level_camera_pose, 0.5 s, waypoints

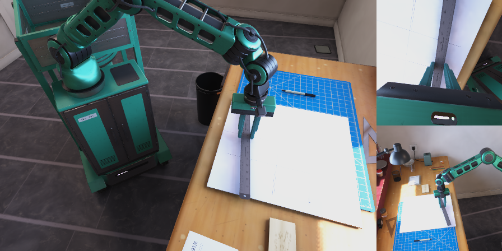R 190 669 556, 1 100 0, -99 1 17, 31. Camera 714, -2 74 67, 100 2 0
R547667389501600500401501517031

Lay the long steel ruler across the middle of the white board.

R562662385504600499401504517028
